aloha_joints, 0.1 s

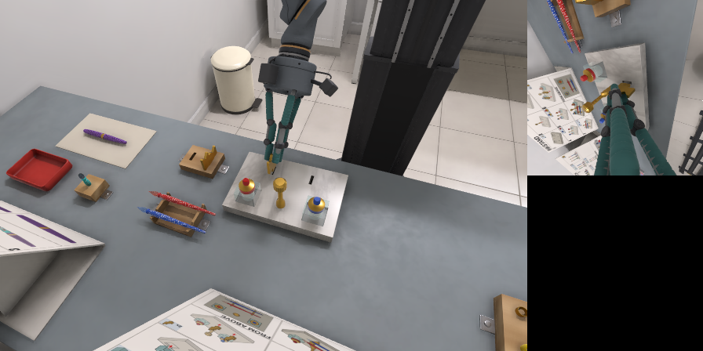R joints 95 -70 87 122 4 -81 70, 436 -235 72, 67 2 -74, -63 -52 -58, 12. Torso joints 974. Camera 828 -68 571, -54 -27 -80, -37 93 -6
[1.651, -1.229, 1.513, 2.122, 0.078, -1.410, 1.228, 0.09, 0.974]

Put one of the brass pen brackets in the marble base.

[1.621, -1.211, 1.501, 2.116, 0.070, -1.351, 1.216, 0.00, 0.974]
